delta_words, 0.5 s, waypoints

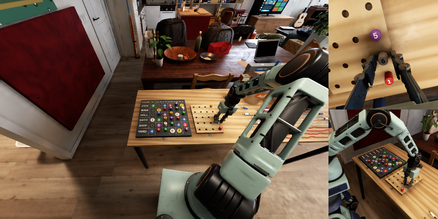R 409 683 464, 0 100 0, 100 0 3, 36. Base. Camera 1535, 0 77 64, 100 0 0

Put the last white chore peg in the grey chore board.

R right 0 tipaway 0 close 24 B500500500
